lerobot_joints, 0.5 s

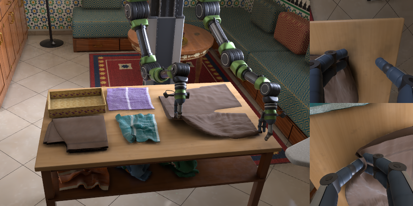R joints -17 29 93 -16 -83 -159, 664 -77 89, 3 0 -100, -99 14 -3, 0, tips 0 -5 146, 12 10 147, -12 10 146. L joints 12 55 38 15 -57 156, 805 352 35, -3 0 -100, 99 -13 -3, 51, tips 0 34 145, 12 -33 147, -12 -34 146. Torso joints 502. Base. Camera 2058 -516 1036, -83 19 -52, 19 98 5
{"right_j1.pos": -16.9, "right_j2.pos": 29.4, "right_j3.pos": 92.8, "right_j4.pos": -16.2, "right_j5.pos": -83.4, "right_j6.pos": -158.8, "right_grip.pos": 0, "right_thumb_x.pos": 0.0, "right_thumb_y.pos": -5.0, "right_thumb_z.pos": 145.8, "right_index_x.pos": 11.5, "right_index_y.pos": 10.4, "right_index_z.pos": 146.6, "right_middle_x.pos": -11.5, "right_middle_y.pos": 9.6, "right_middle_z.pos": 146.3, "left_j1.pos": 12.0, "left_j2.pos": 54.7, "left_j3.pos": 38.0, "left_j4.pos": 14.7, "left_j5.pos": -56.6, "left_j6.pos": 156.3, "left_grip.pos": 40, "left_thumb_x.pos": 0.0, "left_thumb_y.pos": 34.4, "left_thumb_z.pos": 145.4, "left_index_x.pos": 11.5, "left_index_y.pos": -33.0, "left_index_z.pos": 146.7, "left_middle_x.pos": -11.5, "left_middle_y.pos": -34.0, "left_middle_z.pos": 146.3, "t1.pos": 502.3, "forward.pos": 0.0, "left.pos": 0.0, "turn_left.pos": 0.0}

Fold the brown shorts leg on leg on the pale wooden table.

{"right_j1.pos": -16.9, "right_j2.pos": 29.4, "right_j3.pos": 92.8, "right_j4.pos": -16.2, "right_j5.pos": -83.4, "right_j6.pos": -158.8, "right_grip.pos": 0, "right_thumb_x.pos": 0.0, "right_thumb_y.pos": 26.2, "right_thumb_z.pos": 124.6, "right_index_x.pos": 11.5, "right_index_y.pos": -13.9, "right_index_z.pos": 134.2, "right_middle_x.pos": -11.5, "right_middle_y.pos": -14.3, "right_middle_z.pos": 134.1, "left_j1.pos": 11.6, "left_j2.pos": 58.3, "left_j3.pos": 32.9, "left_j4.pos": 13.9, "left_j5.pos": -56.5, "left_j6.pos": 156.7, "left_grip.pos": 40, "left_thumb_x.pos": 0.0, "left_thumb_y.pos": 34.4, "left_thumb_z.pos": 145.2, "left_index_x.pos": 11.5, "left_index_y.pos": -33.5, "left_index_z.pos": 146.3, "left_middle_x.pos": -11.5, "left_middle_y.pos": -33.5, "left_middle_z.pos": 146.2, "t1.pos": 502.3, "forward.pos": 0.1, "left.pos": -0.1, "turn_left.pos": 0.0}
